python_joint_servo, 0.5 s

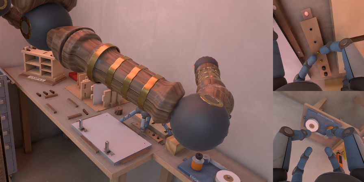R joints 82 78 -98 118 60 -80 -29, 621 -486 292, 28 -13 -95, 37 93 -1, 65, tips 0 -43 179, 43 0 179, 0 43 179, -43 0 179. L joints 8 58 -90 56 63 -73 -98, 736 -33 20, 0 0 -100, 87 50 0, 19, tips 0 19 162, 146 0 158, 0 -19 162, -146 0 157. Torso joints 553. Base. Camera -194 -890 822, 63 66 -41, 75 -66 10
right.servo_j([1.425, 1.367, -1.710, 2.065, 1.041, -1.398, -0.505])
right.gripper.move(0.065)
right.move_thumb(0.000, -0.043, 0.179)
right.move_index(0.043, 0.000, 0.179)
right.move_middle(0.000, 0.043, 0.179)
right.move_ring(-0.043, 0.000, 0.179)
left.servo_j([0.142, 1.018, -1.572, 0.978, 1.096, -1.268, -1.713])
left.gripper.move(0.019)
left.move_thumb(0.000, 0.019, 0.162)
left.move_index(0.146, 0.000, 0.158)
left.move_middle(0.000, -0.019, 0.162)
left.move_ring(-0.146, 0.000, 0.157)
torso.move(0.553)
base.move(0.000, 0.000, 0.000)

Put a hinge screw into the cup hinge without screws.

right.gripper.move(0.066)
right.move_thumb(0.000, -0.042, 0.179)
left.servo_j([0.142, 1.018, -1.572, 0.977, 1.095, -1.267, -1.713])
left.gripper.move(0.008)
left.move_thumb(0.000, 0.014, 0.162)
left.move_index(0.145, 0.000, 0.158)
left.move_middle(0.000, -0.014, 0.163)
